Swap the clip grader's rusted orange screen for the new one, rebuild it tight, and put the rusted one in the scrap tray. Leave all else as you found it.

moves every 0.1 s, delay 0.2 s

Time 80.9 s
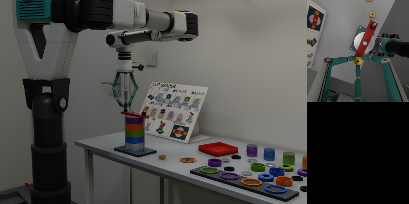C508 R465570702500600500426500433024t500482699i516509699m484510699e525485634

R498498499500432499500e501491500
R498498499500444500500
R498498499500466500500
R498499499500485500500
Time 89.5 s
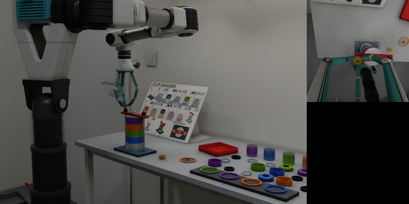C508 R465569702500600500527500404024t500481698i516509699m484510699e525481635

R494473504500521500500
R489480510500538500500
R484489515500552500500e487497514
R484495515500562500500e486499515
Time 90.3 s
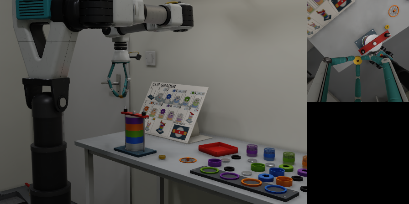C508 R460560708500600500453500412024t500481698i516509699m484509699e521477640

R490498509500566500500
R489498510500566500500
R489499511501567500500
R488499511501566500500e488503511
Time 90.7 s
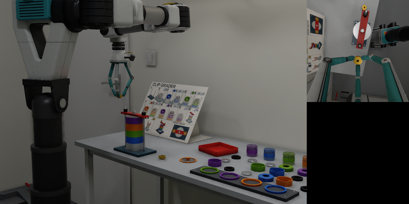C508 R458560711500600500404500470024t500481698i516509699m484509699e518478642

R488500511500566500500e489503509
R488500511500566500500e487502511
R488501511500567500500e488505509
R489504510501567500500e489505509
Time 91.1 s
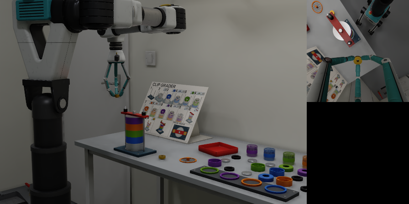C508 R454560715500600500411500547024t500481698i516509699m484509699e514479646

R490505509501566500500
R491507508501566500500
R491509509500563500500
R491519508500547500500
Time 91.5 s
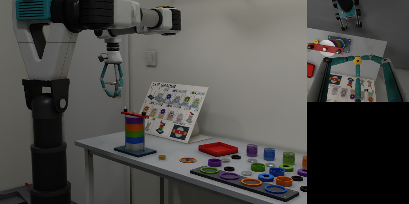C508 R451561719500600500471500596024t500481698i516509699m484509699e510481649

R491530507500528500500
R493539504e491520503
R496542502501504500500
R498543501
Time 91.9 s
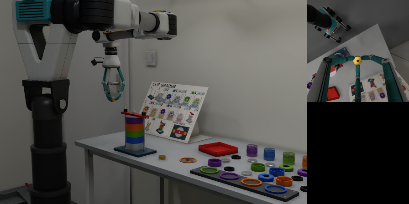C508 R448567722500600500530500596024t500481698i516509699m484509699e506486651

R498545499
R499544499
R499544499
R499544499e492521499
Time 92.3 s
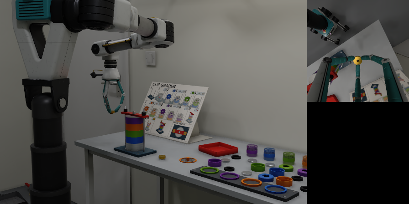C508 R447582722500600500533500594024t500481698i516509699m484509699e504493651

R499545499
R499544500
R498544499
R499541500
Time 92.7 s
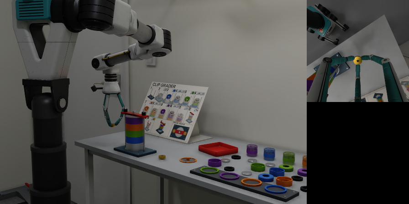C508 R448598722500600500533500594024t500481698i516509699m484509699e501501651

R499537499
R499528500
R499519500
R499510499
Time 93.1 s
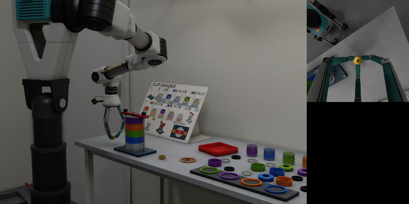C508 R448613722500600500533500594024t500481698i516509699m484509699e497510650

hold
hold
Rt500508498i485494495m514493495
hold
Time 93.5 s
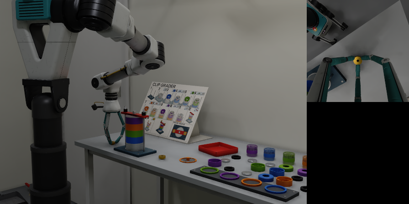C508 R448618722500600500533500594024t500481698i516509699m484509699e495513650

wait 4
R499500499
hold
hold
R499500499500499500500t500504499i493496498m507496498
R499500500500498500500t500499500i500500501m500500501
R499499500499497500500i501501500m499501500
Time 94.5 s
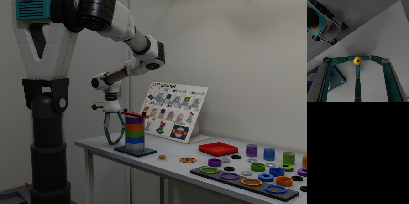C508 R448618722500600501533500594024t500481698i516510699m484509699e495513650

R499498500500497500500t500499500i501501500m499501500
R499491500500500500500t500498500i501501499m498501499
R499482499500503500500t500497500i502501500m498501500e506489502
R502467496500505500500t500491500i508504500m492504500e515480500
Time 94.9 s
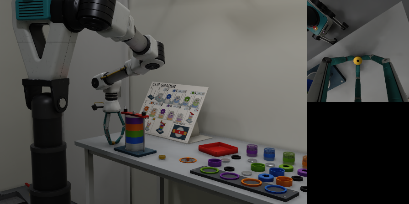C508 R448618722500600500530500595028t500480699i518511699m482511699e495513650

R506455492500506500500t500486500i513507500m488507500
R513444485500508500500t500483501i516509500m485509500
R518437478500511500500t500482501i516509500m484509500
R522433474499513500500t500483500i515509500m484509500e541465481
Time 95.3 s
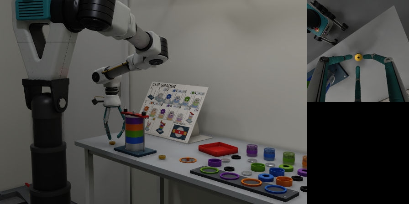C508 R448609721500600500535500594046t500470699i525515699m475515699e499507650

R523431472499514500500t500487500i512507500m487507500e539462480
R524431472499514499500
R523431472499514499500t500497500
R524432471499516500500
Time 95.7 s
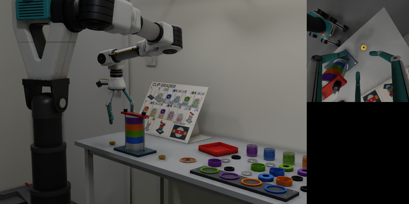C508 R456587714500600501547499588091t500448699i544526699m455526699e513496644

R525436470499517500500
R530452464499515500500i501500500
R533473461499512500500e532485459
R529500466499509500500e526498463
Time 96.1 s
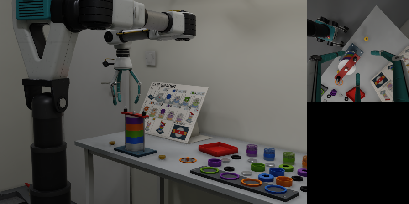C508 R463567705500600501561499580097t500445699i547527699m452527699e525484634

R521519475499507500500e517507473
R510527486
R503523495
R499513498
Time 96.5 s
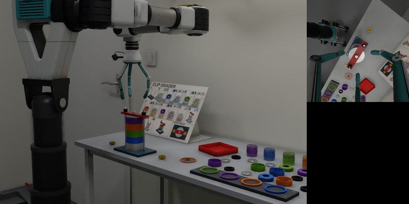C508 R475561692500600501572500569098t500445699i548527699m452527699e534482622

hold
R498500500
hold
hold
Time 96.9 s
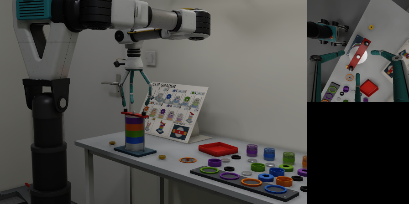C508 R476567691500600500573500568098t500445699i548527699m452527699e535485621

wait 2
R498505500
R498512500
R498523500
R498530500
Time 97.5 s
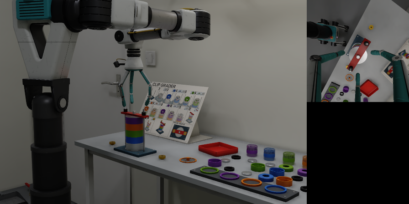C508 R476567691500600500573500568098t500445699i548527699m452527699e535485621

R498534499
R499531499
R499525499
R499518499
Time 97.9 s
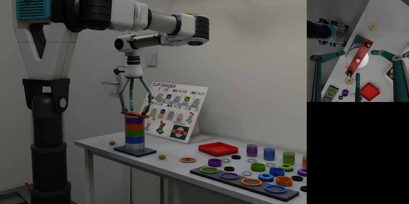C508 R476575691500600500573500568098t500445699i548527699m452527699e534490621

hold
hold
R499500500
hold
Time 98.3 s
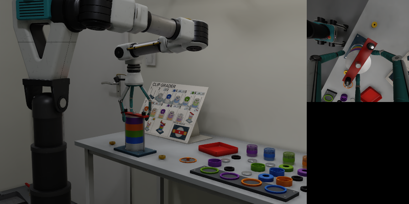C508 R476584691500600500573500568098t500445699i548527699m452527699e533495621

hold
hold
R498499499
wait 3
Rt500503500i497499500m503499500
Rt500509500i492496500m508496500
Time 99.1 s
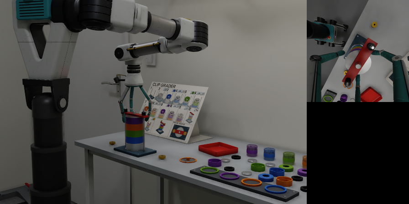C508 R476584691500600500573500568098t500445699i548527699m452527699e533495621

Rt500512500i489494500m511494500
Rt500512500i490494500m510494500
Rt500502500i498499500m502498500
Rt500506499i491495499m508495499
Rt500512498i483490497m517490497
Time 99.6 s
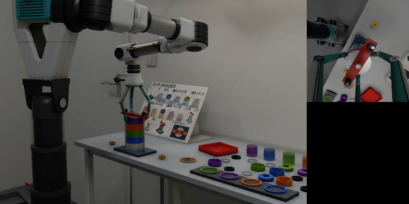C508 R476584691500600500573500568077t500456699i539523700m461523699e533495621

Rt500517497i478487496m522487496
R499498500m521488496
R499492500e501493501
R499485500
R498477500
R498473499
R498470499
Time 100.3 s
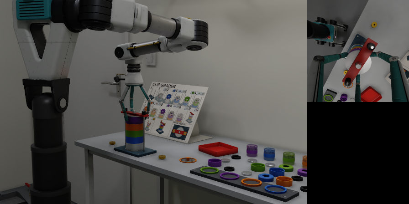C508 R476583691500600500573500568074t500457699i538522699m463522699e533493621

R499470499
R499469500
R499470502
R501473512499503499500
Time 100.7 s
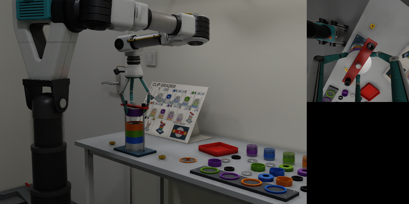C508 R476574691500600500573500568074t500458699i538522699m463522699e534489621

R505478525500506499500
R509486540500509500500e488491520
R512495550500512500500e483496525
R512513549500513500500e480504527
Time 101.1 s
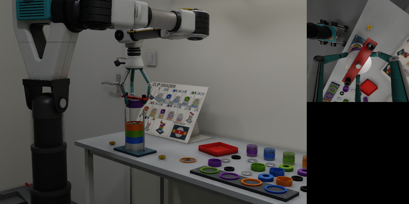C508 R477565694500600500575500566074t500457699i538522699m463522699e533485623

R510530543500513499500
R508545534501513499500
R507552528501514499500
R507555525501515500500
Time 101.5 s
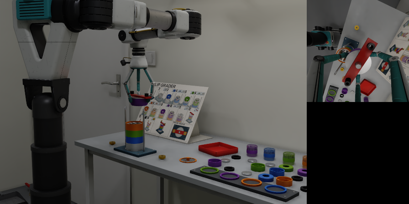C508 R481566709500600499583501556074t500458699i538523699m463522699e527485632

R506557524501515500500
R506557524501514499500e475530515
R505556523501513499500e472529516
R504550521501512499500t500515498i479486496m521489496e471527515
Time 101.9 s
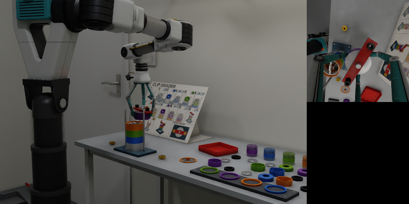C508 R484587720500600499592501540074t500458699i538523699m463522699e520496638

R503544517501511499500e472525513
R502537511e477521509
R501532505e482518506
R500524501e488514503
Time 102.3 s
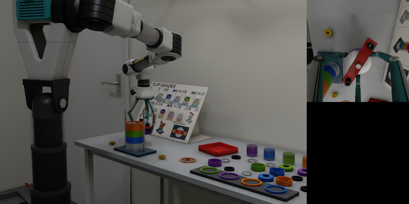C508 R486605728500600499597500525074t500457699i538522699m463522699e510505644

R499516500e492509500
R499508500501500500500
hold
hold
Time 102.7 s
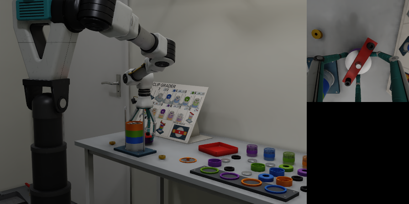C508 R487615729500600499597500523074t500457699i538522699m463522699e505510645

hold
R498499499500499500500t500511498i483490497m515491497
R498499499500498500500t500504499i494497499m505497499
R498499499500497500500t500499500i501500500m499500500
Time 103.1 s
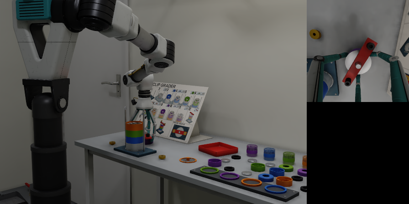C508 R487616730500600500597500523074t500457699i538522699m463522699e504511645

R499498499500497500500t500499500i501500500m499501500
R499492499500500500500t500498500i502500500m499501500
R499484499500503500500t500498500i502501500m499501500
R499473499t500494500i504502500m496503500
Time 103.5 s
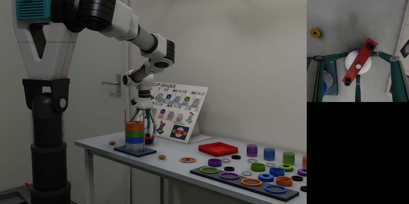C508 R487616730500600500597500525077t500456699i540523699m461523699e504511645

R499465499m496502500
R498459498t500497501i502501500
R497456496m498500500e515476498
R495449489500495500500
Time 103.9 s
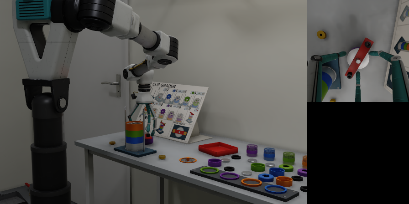C508 R487609730500600500597500523086t500450699i543525699m458525699e508508644

R494443480499490500500
R491438472499486500500
R490436468499484500500e528467482
R490435466499482500500
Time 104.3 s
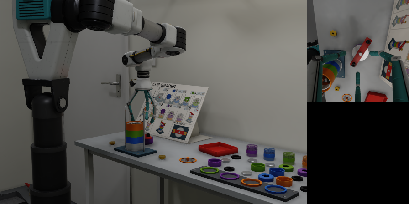C508 R486593727500600501596500527088t500450700i544525699m457525699e515499641

R489437463499481500500
R487448456499482500500
R485464450499484500500
R484490446499485500500e521495472
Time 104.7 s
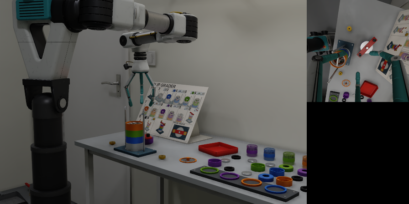C508 R482568714500600501587499549088t500450700i544525699m457525699e525488634

R485514448499485500500e518505473
R487530459499488500500
R491533472499492501500
R494528486499496501500
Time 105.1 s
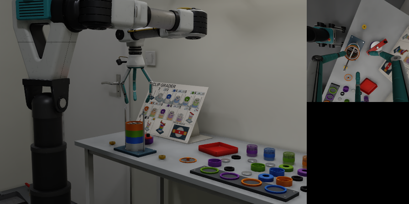C508 R478566696501600501577499564088t500450700i544525699m457525699e533484625

R497521493
R498512498
hold
hold
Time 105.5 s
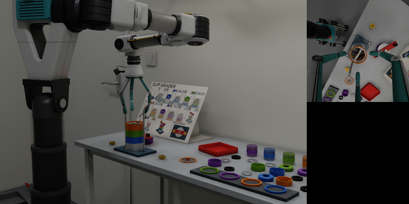C508 R476576691500600500573500568088t500450700i544525699m457525699e534490621

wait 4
R499500501t500506500i495497500m505497500
R500502501t500511500i490494500m510494500
R500505502t500512500i490494500m510494500
R500507502t500512500i490494500m510494500
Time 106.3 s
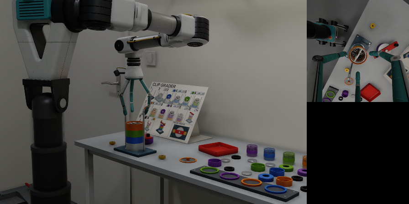C508 R476577691500600500573500568081t500454700i541524699m459524699e534491621

R499509502t500512500i490494500m510494500
R499510500t500513500i490494500m510494500
R499512499t500513500i489494500m510494500
R499512499t500506500i489494500m510494500
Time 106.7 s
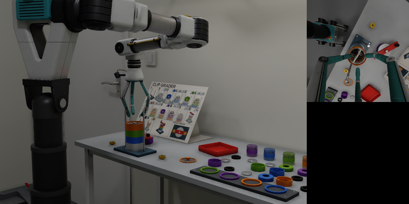C508 R476579692500600500573500568049t500470700i528516700m473516699e533492622

R499512500t500506500i496498500m504498500
R499511500i496498500m504498500
R499511500t500505499i496498499m504498499
R498510499t500509497i488493496m511494496
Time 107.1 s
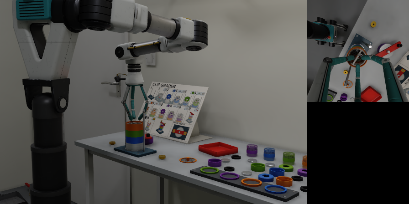C508 R477584692500600500573500568027t500481700i517510700m482510699e533494622

R498509499t500501500i498499500m501499500
R499507500t500497501i503502501
R499506500e500500500
R499505500m498501501
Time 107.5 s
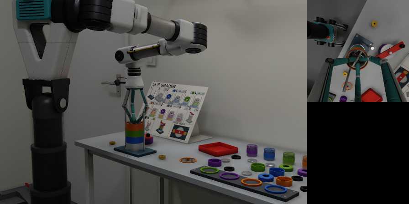C508 R476588692500600500573500568014t500486699i511506698m488507698e532496622

Rt500499500
hold
hold
hold
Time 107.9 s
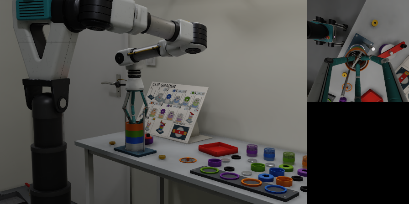C508 R477589692500600500573500568022t500483699i515509699m485508700e532497622

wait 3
Rt500505500i497498500m504498500
hold
Rt500505500i497498500m505498500
Rt500505500i497498500m504498500
Rt500505500i497498500m504497500
Rt500501500i497498500m504497500
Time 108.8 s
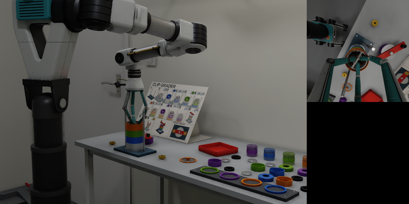C508 R477589692500600500573500568013t500488700i512507699m489506700e532497622

Ri501500500m505497499
Rt500500499m506496499
Rt500504498i497498499m503498498
Rt500509497i492495497m506495497
R498495499m505495497
